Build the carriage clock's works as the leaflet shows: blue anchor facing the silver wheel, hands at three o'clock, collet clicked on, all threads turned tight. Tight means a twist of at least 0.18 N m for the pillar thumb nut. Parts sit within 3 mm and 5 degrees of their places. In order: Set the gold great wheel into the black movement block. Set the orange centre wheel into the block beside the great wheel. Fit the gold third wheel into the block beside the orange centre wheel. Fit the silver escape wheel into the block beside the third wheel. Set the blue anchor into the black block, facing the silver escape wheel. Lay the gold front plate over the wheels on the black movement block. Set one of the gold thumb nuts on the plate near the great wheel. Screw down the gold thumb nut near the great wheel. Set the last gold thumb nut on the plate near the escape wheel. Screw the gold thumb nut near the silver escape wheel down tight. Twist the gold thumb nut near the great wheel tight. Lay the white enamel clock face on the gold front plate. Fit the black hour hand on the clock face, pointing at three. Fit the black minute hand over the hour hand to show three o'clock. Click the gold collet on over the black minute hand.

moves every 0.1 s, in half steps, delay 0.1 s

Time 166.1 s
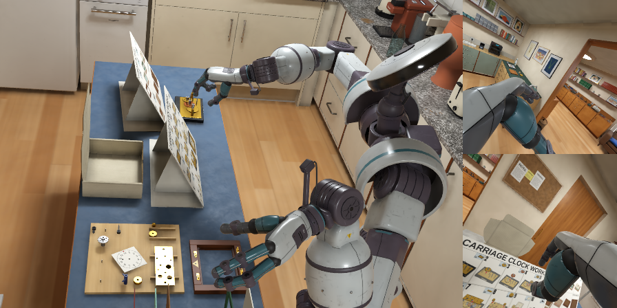C535 R514762696461591513410459515025t521526653i522589655m509554593e642737768 L525695448410543504509511599119t521514652i530370654m506370654e610783449

R479504390497486499500
R479504390498484501500e404578454
R479504390496484500500e407568451
R478504391496486500500e407562443
R475510390497486499500e405560437
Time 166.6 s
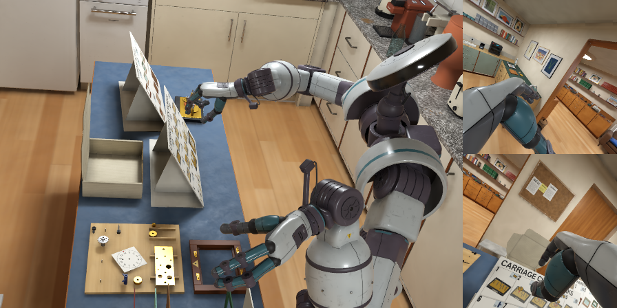C535 R509763667459591505409459504025t521526653i522589655m509554593e618760757 L525695448410543504509511599119t521514652i530370654m506370654e610783449

R466516396499488498500e406552432
R458530401501490494500e408550426
R446538409503492493500e413542423
R440550417505494492500e420536423
R435556428508496490500e428530425
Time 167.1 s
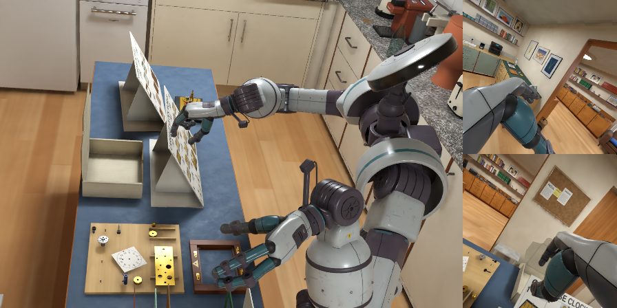C535 R498770641463593502407463495025t521526653i522589655m509554593e593774739 L525695448410543504509511599119t521514652i530370654m506370654e610783449

R431562433510498489500e433526424
R428562437510498489500e437520424
R428566437509500487500e441518426
R427564438509500487500
R427564438510498489500
